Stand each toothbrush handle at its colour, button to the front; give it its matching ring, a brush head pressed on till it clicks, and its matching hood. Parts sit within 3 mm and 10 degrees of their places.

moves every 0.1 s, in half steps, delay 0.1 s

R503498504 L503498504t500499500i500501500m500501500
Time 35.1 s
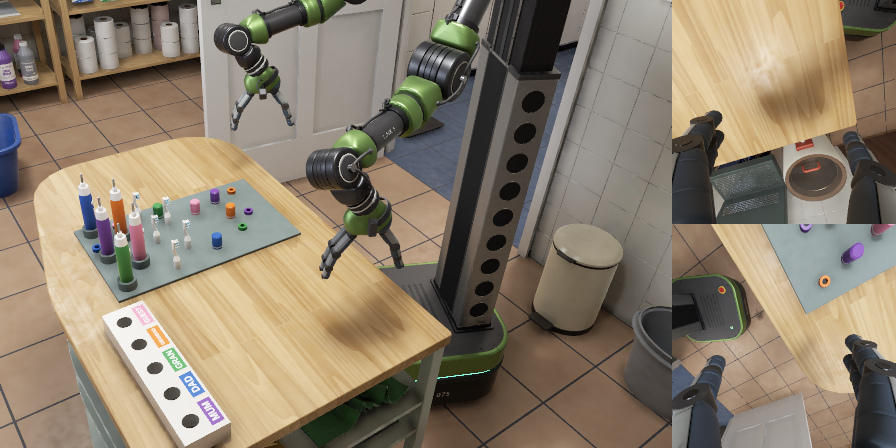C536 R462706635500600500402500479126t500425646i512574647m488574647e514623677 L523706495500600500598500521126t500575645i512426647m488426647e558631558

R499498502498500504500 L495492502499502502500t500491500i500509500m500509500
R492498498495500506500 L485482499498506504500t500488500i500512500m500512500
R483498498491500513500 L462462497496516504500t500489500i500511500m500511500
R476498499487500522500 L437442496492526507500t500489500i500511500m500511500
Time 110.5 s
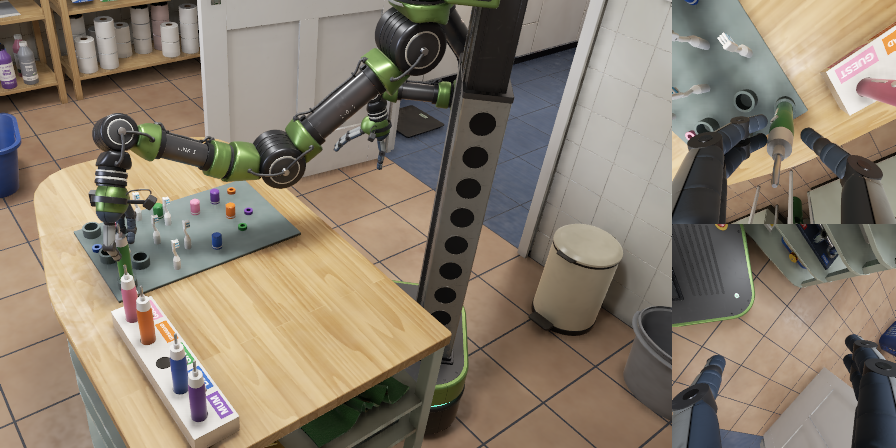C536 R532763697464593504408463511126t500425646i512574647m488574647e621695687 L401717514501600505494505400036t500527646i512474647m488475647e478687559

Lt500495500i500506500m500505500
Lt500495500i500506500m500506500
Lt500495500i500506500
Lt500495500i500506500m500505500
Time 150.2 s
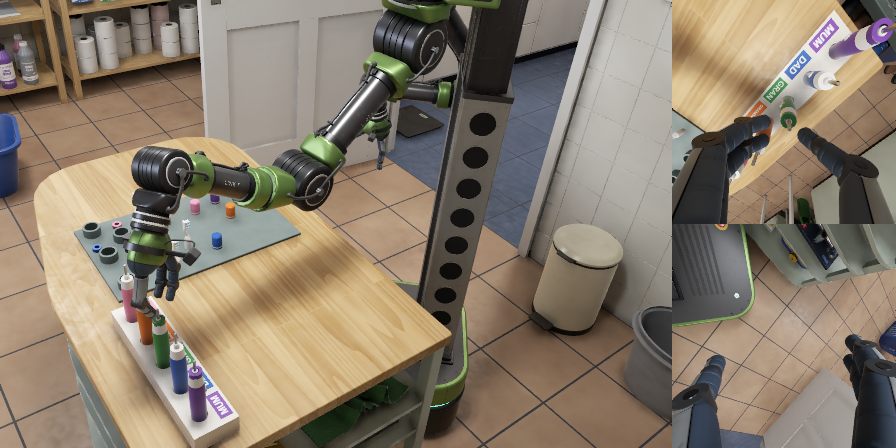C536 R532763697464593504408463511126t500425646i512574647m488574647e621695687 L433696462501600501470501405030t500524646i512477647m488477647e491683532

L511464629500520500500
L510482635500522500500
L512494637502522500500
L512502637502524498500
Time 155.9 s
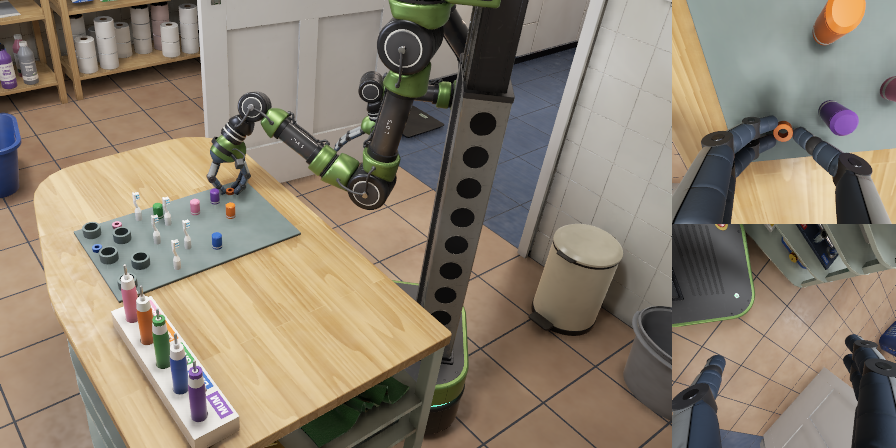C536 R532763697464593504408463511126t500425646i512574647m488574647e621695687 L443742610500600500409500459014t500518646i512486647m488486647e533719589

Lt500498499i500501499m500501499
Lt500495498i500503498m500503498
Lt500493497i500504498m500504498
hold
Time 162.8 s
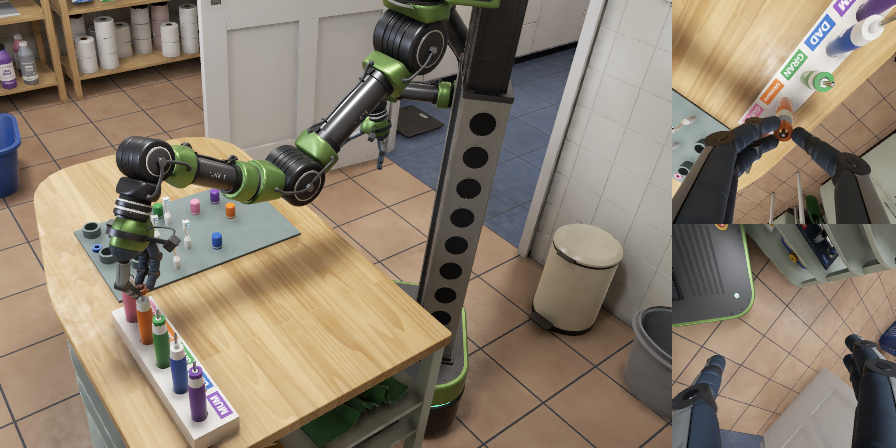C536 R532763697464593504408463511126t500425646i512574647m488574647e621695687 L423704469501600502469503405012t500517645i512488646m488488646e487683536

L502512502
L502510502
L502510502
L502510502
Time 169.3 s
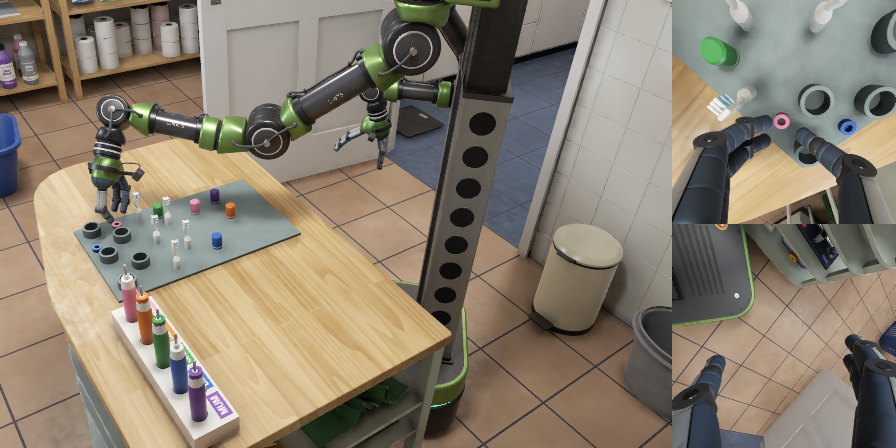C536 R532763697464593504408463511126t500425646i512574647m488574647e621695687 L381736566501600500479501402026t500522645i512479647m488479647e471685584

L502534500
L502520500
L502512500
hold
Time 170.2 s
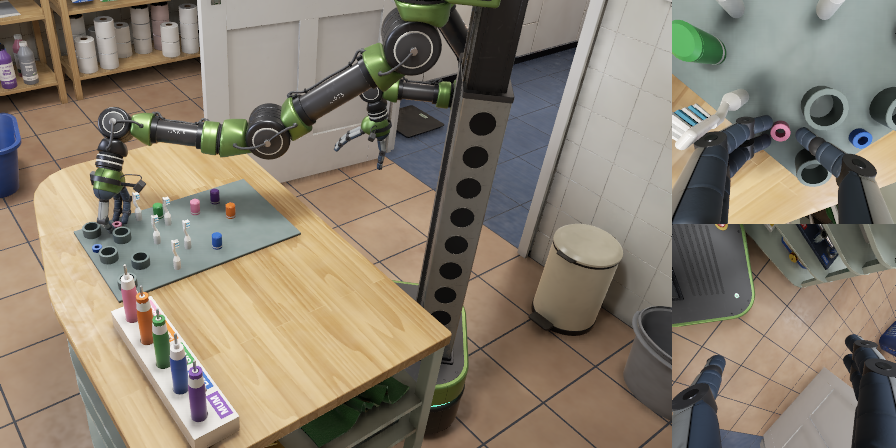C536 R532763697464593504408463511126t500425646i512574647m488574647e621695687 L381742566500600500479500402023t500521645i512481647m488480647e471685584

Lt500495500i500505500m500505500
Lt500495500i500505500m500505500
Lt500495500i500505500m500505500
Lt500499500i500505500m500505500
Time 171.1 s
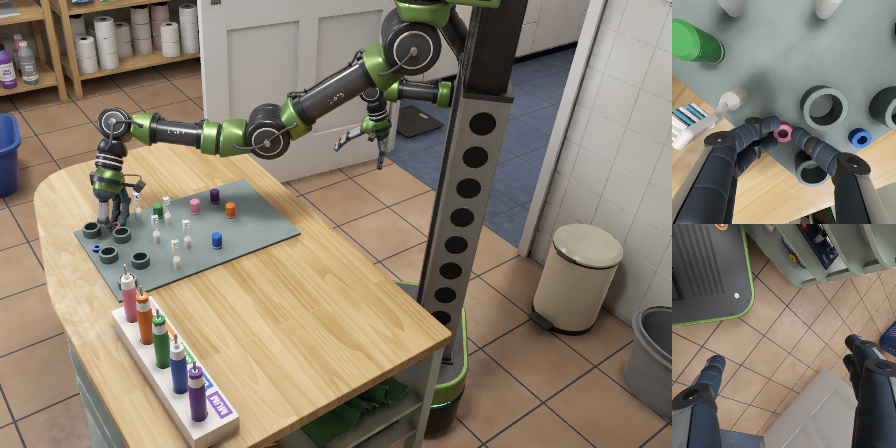C536 R532763697464593504408463511126t500425646i512574647m488574647e621695687 L381742565500600500479500402012t500516645i512487646m488487646e471685584

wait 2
L502488500
L503468496
L509438479
L518416458
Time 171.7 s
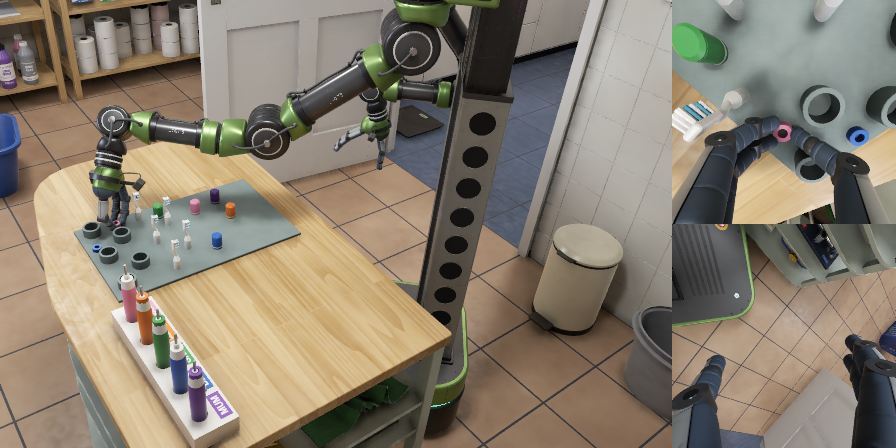C536 R532763697464593504408464511126t500425646i512574647m488574647e621695687 L381736564500600500479500402012t500516645i512487647m488487647e471685583

L529406435
L535408416
L539414402
L542420395
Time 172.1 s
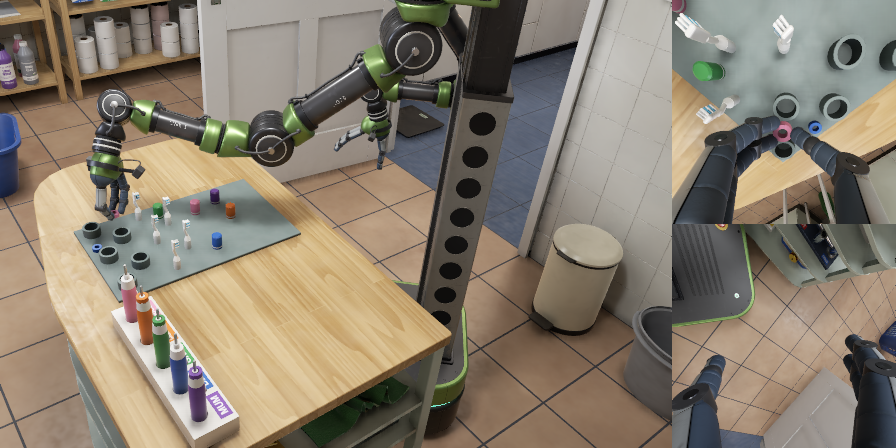C536 R532763697464593504408463511126t500425646i512574647m488574647e621695687 L387721550500600500479500402012t500516645i512487647m488487647e473687578

L542426393
L545430391
L545434387
L547436385
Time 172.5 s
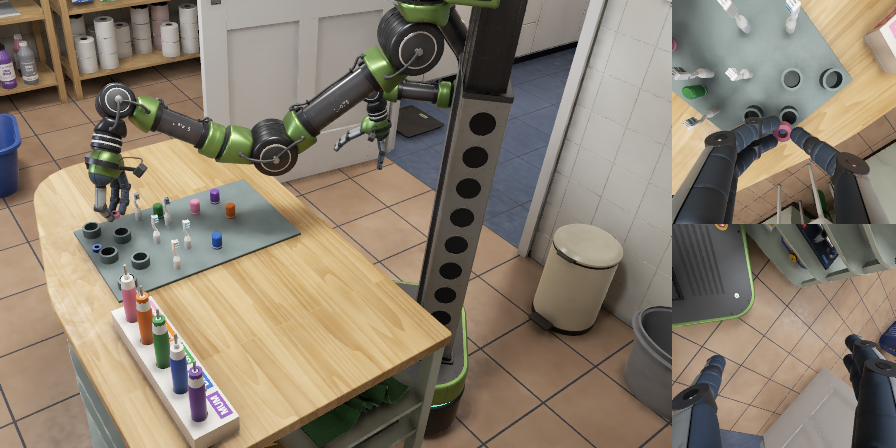C536 R532763697464593504408463511126t500425646i512574647m488574647e621695687 L393711534500600501479501402012t500516645i512487647m488487647e475687569

L545440385
L548442383
L548446383
L548450381
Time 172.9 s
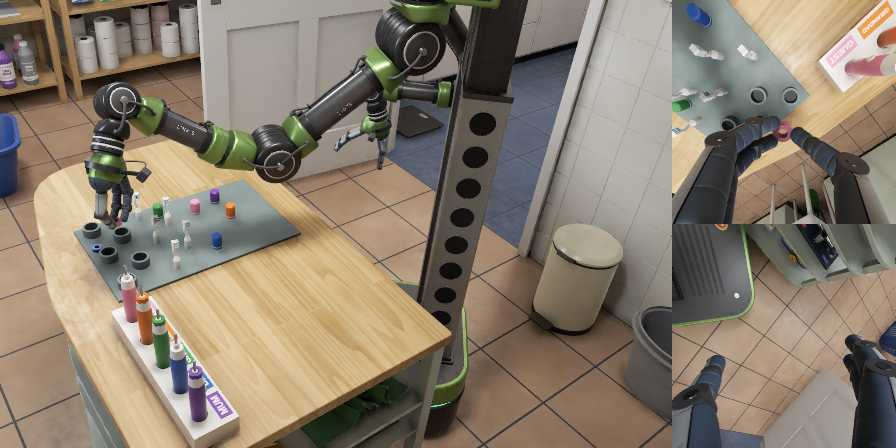C536 R532763697464593504408463511126t500425646i512574647m488574647e621695687 L400701514500600501479501402012t500516645i512487647m488487647e476685558

L548456379
L548460381
L547472387
L541484401
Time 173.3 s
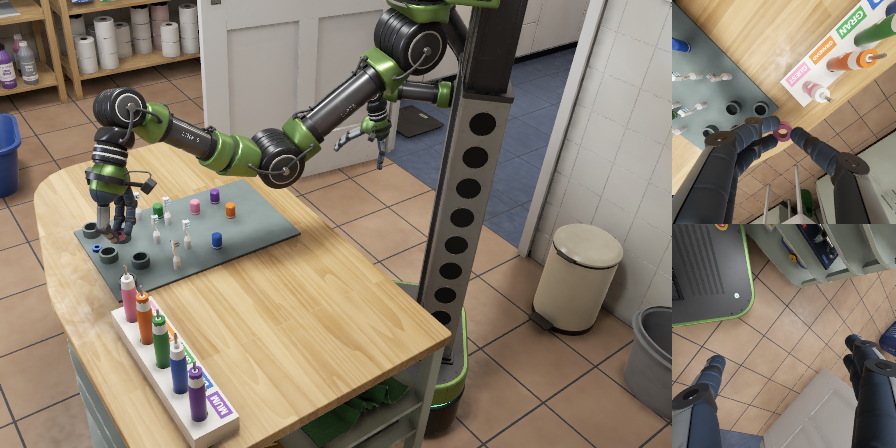C536 R532763697464593504408463511126t500425646i512574647m488574647e621695687 L408695494500600501479501402012t500516645i512487647m488487647e478681547

L532504428
L520516454
L511518479
L505512493
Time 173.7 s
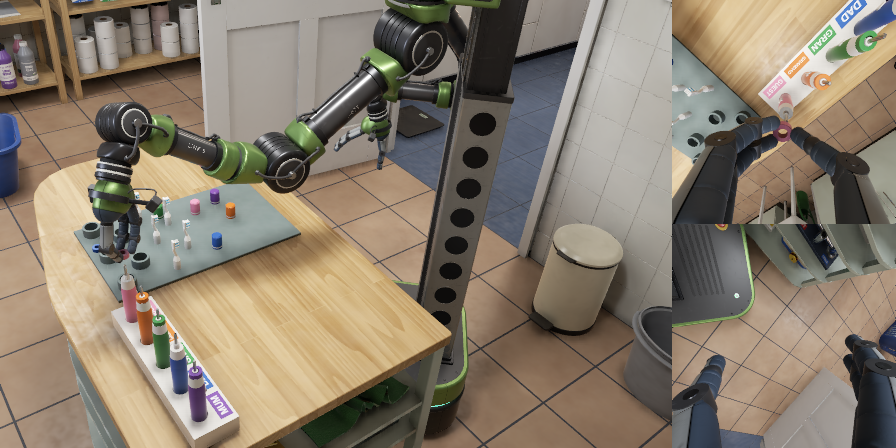C536 R532763697464593504408463511126t500425646i512574647m488574647e621695687 L412697483500600501479501402012t500516645i512487647m488487647e480680542

L502506500
hold
hold
hold
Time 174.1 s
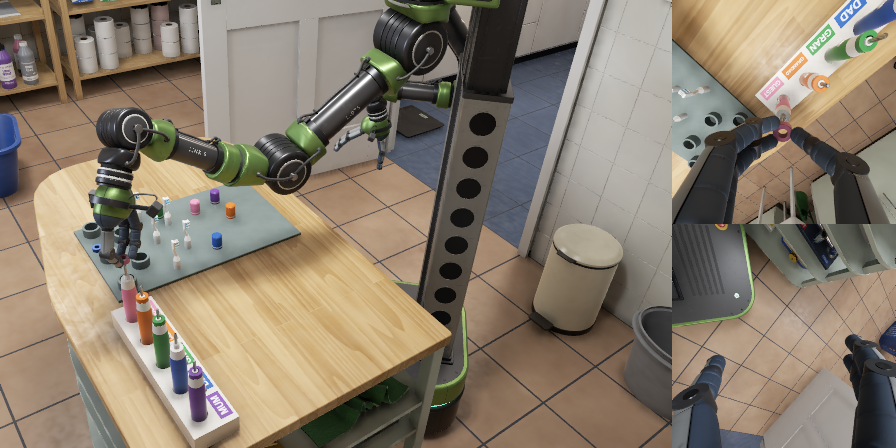C536 R532763697464593504408463511126t500425646i512574647m488574647e621695687 L412698483500600500479501402012t500516645i512487647m488487647e480680542

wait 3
L503496504
Lt500495499i500505498m500505498
hold
L502498502
hold
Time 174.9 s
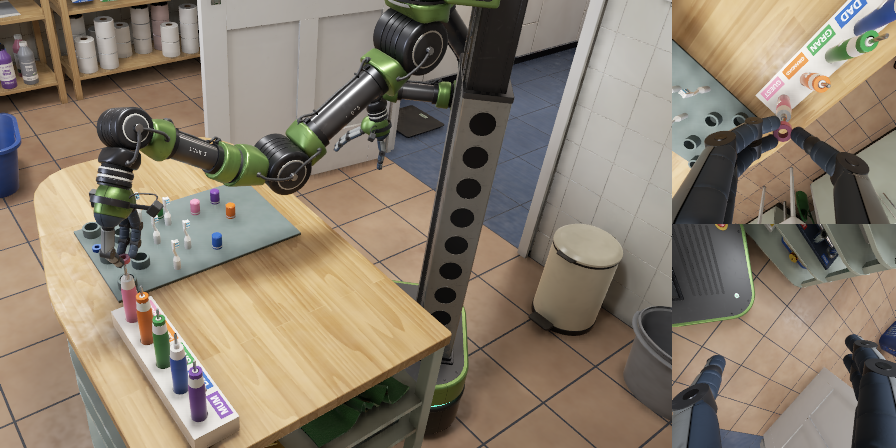C536 R532763697464593504408463511126t500425646i512574647m488574647e621695687 L412698483500600500479500402012t500516646i512488646m488487646e480681543

hold
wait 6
L504498503496500501500
L504500503492500503500
L503504504490500503500
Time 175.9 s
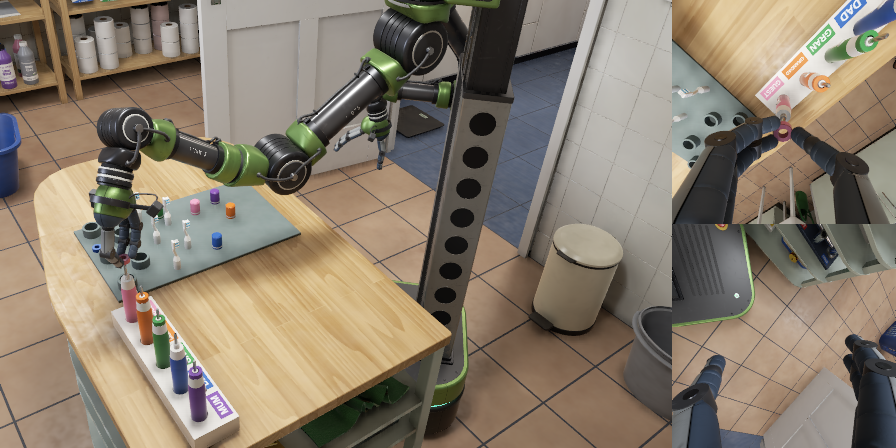C536 R532763697464593504408463511126t500425646i512574647m488574647e621695687 L412698483500600499479499402012t500516646i512488646m488487646e481681543

L504508503
L502510502
L502512500
L502512500
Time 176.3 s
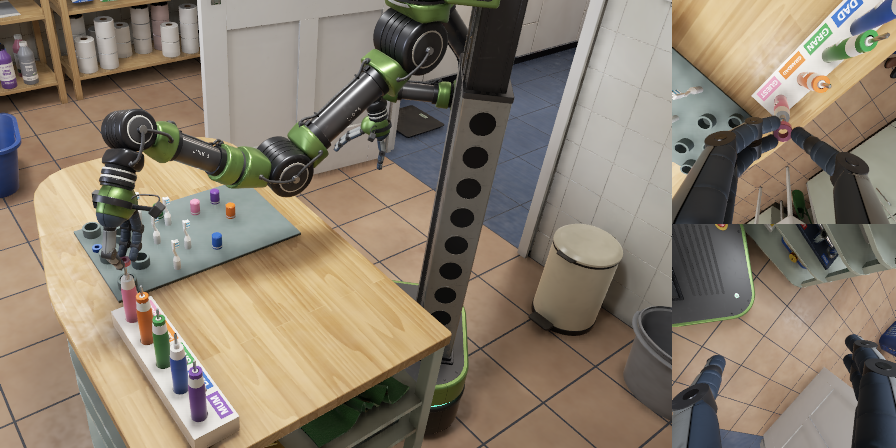C536 R532763697464593504408463511126t500425646i512574647m488574647e621695687 L412700483499600496479496402012t500516646i512488646m488487646e482683545

L502512502
L504512503
L504512503
L502512502
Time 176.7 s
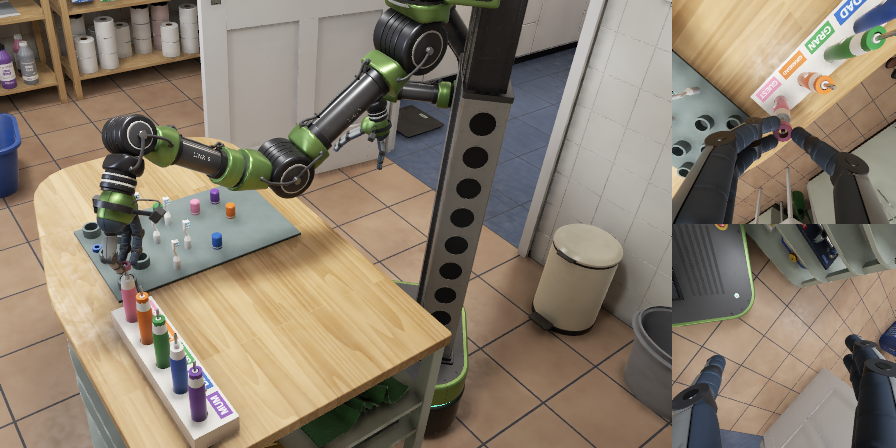C536 R532763697464593504408463511126t500425646i512574647m488574647e621695687 L412702483499600496479496402012t500516646i512488646m488487646e482684545

L502512500
L502512500
L502512502
L502512502
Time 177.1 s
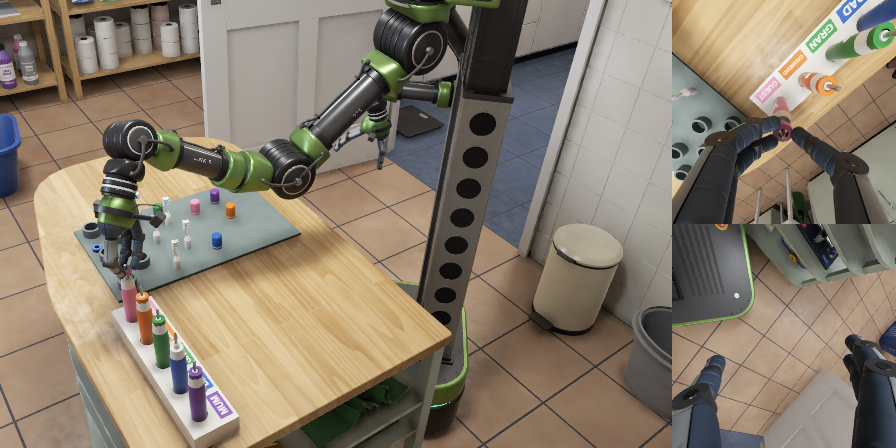C536 R532763697464593504408463511126t500425646i512574647m488574647e621695687 L412705483499600496479496402012t500516646i512488646m488487646e483685545

L502512502t500493498
L504512503
L504512503
hold
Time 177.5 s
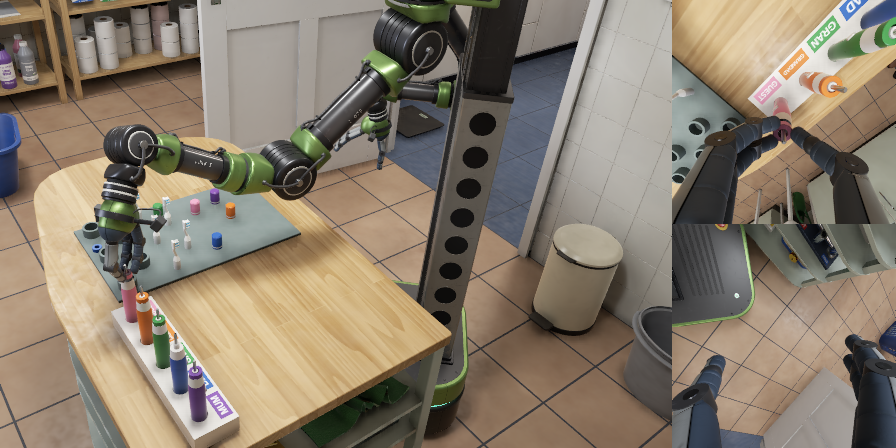C536 R532763697464593504408463511126t500425646i512574647m488574647e621695687 L412707483499600496479496402012t500516646i512488646m488487646e483686546

hold
hold
Lt500495498i500503499m500503499
Lt500498499i500501499m500501499
L502498500t500501500i500499500m500499500
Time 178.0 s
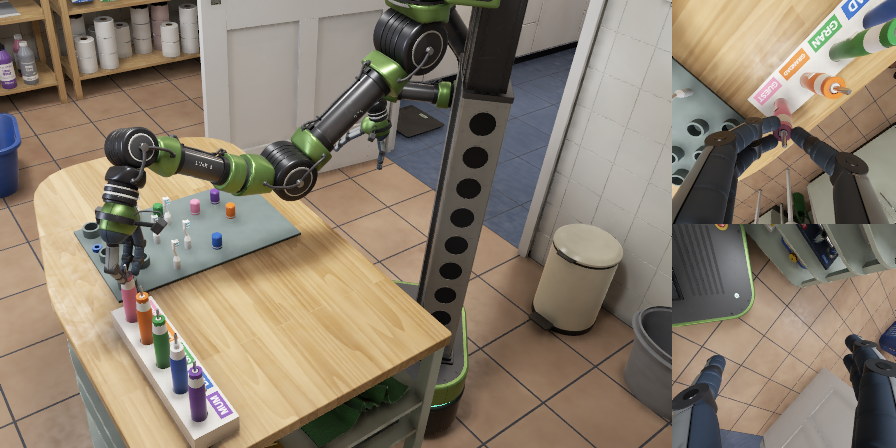C536 R532763697464593504408463511126t500425646i512574647m488574647e621695687 L412708483499600496479496402012t500516646i512487646m488487646e484686546

Lt500502500i500498500m500498500
Lt500503500i500497500m500497500
Lt500504500i500496500m500496500
Lt500503500
Lt500501500
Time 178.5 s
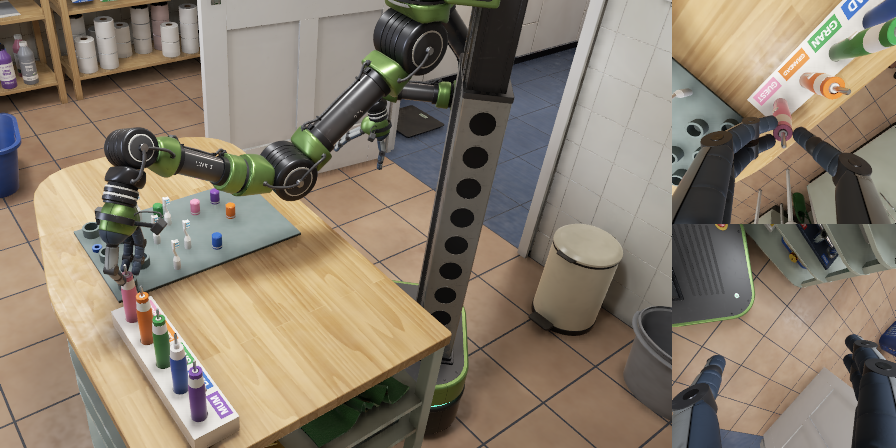C536 R532763697464593504408463511126t500425646i512574647m488574647e621695687 L412708483499600496479496402022t500521646i512482647m488482647e484686546

Lt500502500i500496500m500497500
Lt500504500i500495500m500495500
L502496502m500496500
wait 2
L502486502
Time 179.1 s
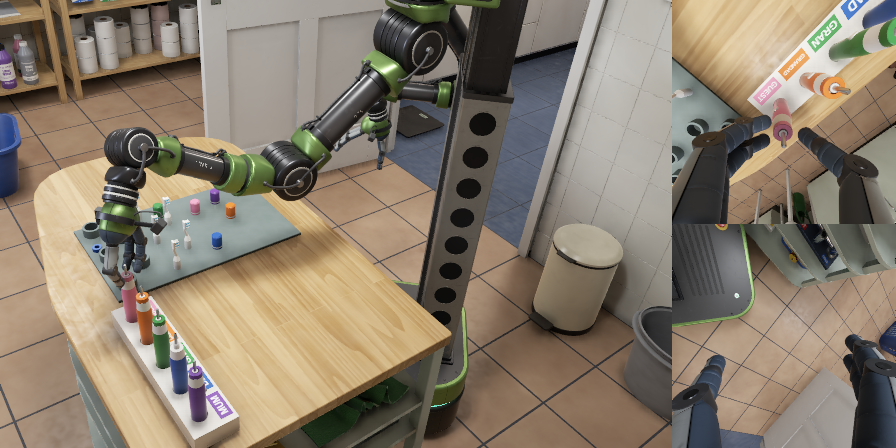C536 R532763697464593504408463511126t500425646i512574647m488574647e621695687 L412708483499600496479496402030t500524646i512478647m488477647e484686546

L497474506500502500500
L479464523502508498500
L454466544506518497500
L429478567509528495500
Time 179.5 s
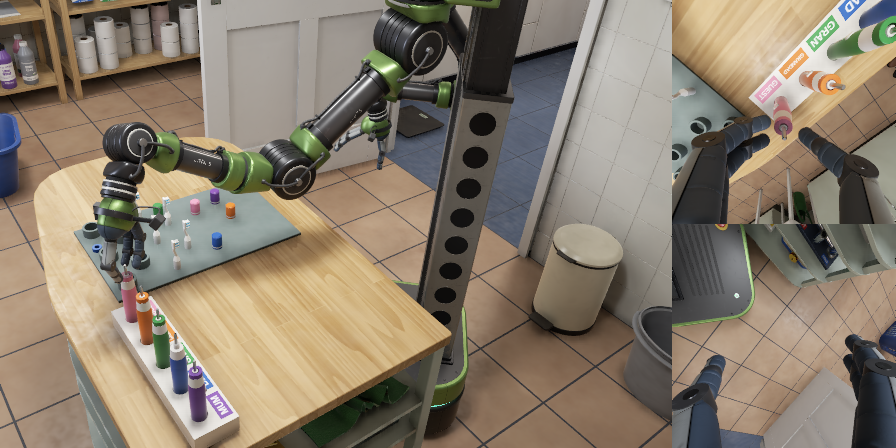C536 R532763697464593504408463511126t500425646i512574647m488574647e621695687 L410704485500600496477496403030t500525646i512477647m488477647e481684546

L414492585511534493500
L412508599511538493500
L415516606511540493500
L425524611511540493500
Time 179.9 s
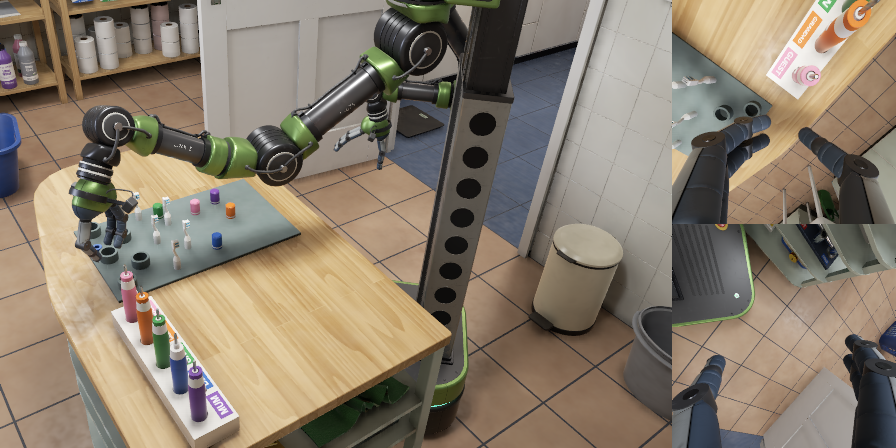C536 R532763697464593504408463511126t500425646i512574647m488574647e621695687 L394704501504600503455504411030t500525646i512477647m488477647e473677551

L432530616513540494500t500495499i500503500m500503500
L442536619513538494500t500494499i500505500m500505500
L448542620513538494500t500494500i500505500m500505500
L456546621511538493500t500495500i500505500m500505500
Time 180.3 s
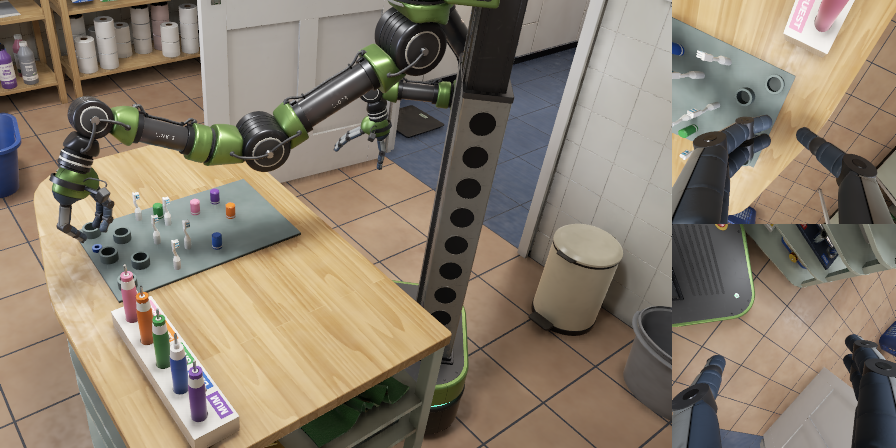C536 R532763697464593504408463511126t500425646i512574647m488574647e621695687 L384710521510599508437513424021t500519645i512481647m488481647e468674558

L464552620511536495500t500495500i500505500m500505500
L475556610509532495500t500495500i500505500m500505500
L484556593508526497500t500495500i500505500m500505500
L491550565506518497500t500496500i500505500m500505500
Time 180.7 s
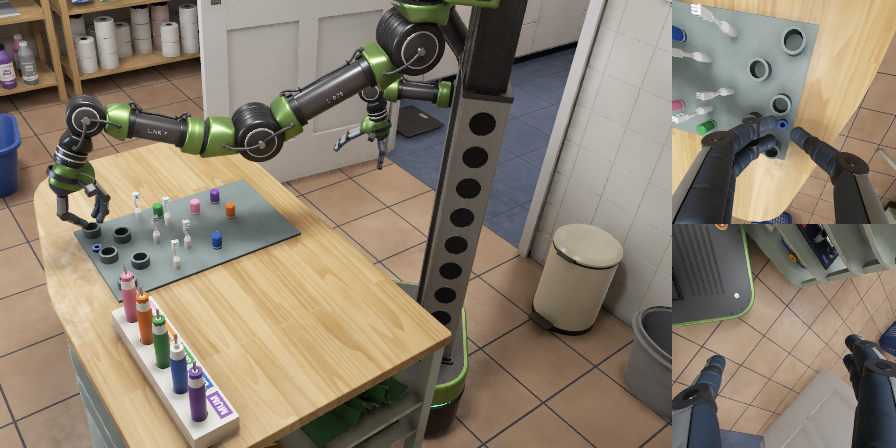C536 R532763697464593504408463511126t500425646i512574647m488574647e621695687 L378720540516598511424519438010t500513645i512487647m488487647e466674565

L494542542504512499500t500497499i500503499m500502499
L499530520t500499500i500502500m500502500
L501518508t500497499i500502499m500502499
L502508502t500495498i500504499m500504499
